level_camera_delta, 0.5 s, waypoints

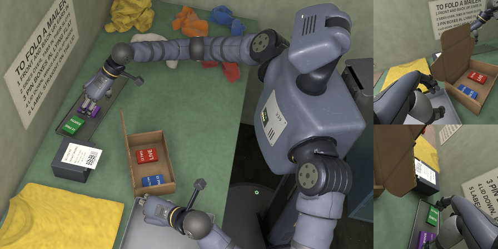R -229 1138 915, -18 98 12, -63 -2 -77, 83, tips 15 -2 125, 24 95 126, 6 96 125, -10 40 66, -22 39 60. L -3 1126 542, -3 88 48, 97 14 -21, 35, tips 15 -22 124, 24 -72 125, 7 -72 126, -10 -40 66, -21 -40 59. Base. Camera 1246, 6 80 60, 100 -7 0

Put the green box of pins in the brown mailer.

R412532477506481506499t500500500i500500500m500500500l500500500 L500500500500500500501t500500500i499500501m499500501r500500500l500500500 B500500500
